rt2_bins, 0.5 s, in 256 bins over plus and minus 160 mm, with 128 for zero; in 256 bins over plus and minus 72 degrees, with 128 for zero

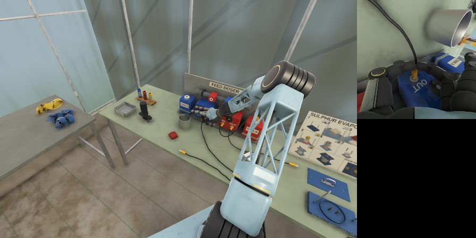R 769 -362 912, 60 27 -76, 60 47 64, 0, tips 0 -15 160, 30 118 162, 0 8 161, -30 115 165. Base. Head -23 41. Camera 18 170 1704, 70 -30 -65, -39 -92 0

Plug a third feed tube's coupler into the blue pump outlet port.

0 131 130 123 124 126 128 215 128 121 128 128 131 126 128 138 128 128 130 127 128 128 128 128 128
